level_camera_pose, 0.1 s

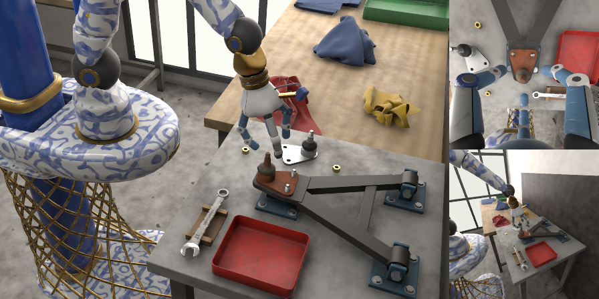R 108 639 823, 28 95 -11, -73 14 -67, 66, tips 0 -41 147, 35 21 147, -35 20 146. Base. Camera 801, 0 62 78, 100 0 0
R527660456528595489427514433066t500500500i500500500m500500500 B500500500

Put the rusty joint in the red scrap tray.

R525664457528595489424515437066t500501500
